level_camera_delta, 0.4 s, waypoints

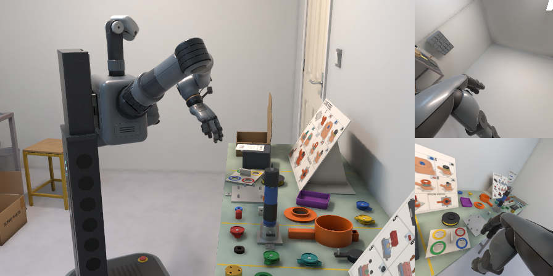R 23 418 1501, 24 97 4, 40 -6 -92, 55, tips 16 11 124, 27 83 125, 6 83 124, -13 40 66. L -297 335 2162, 37 -3 93, 88 31 -35, 96, tips 17 13 122, 29 -106 123, 6 -107 125, -18 -107 121. Base. Camera 582, 0 27 96, 100 0 0

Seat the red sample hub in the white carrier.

R500500500500500500501t500500500i500500500m500499501r500500500 L500500500 B386493569
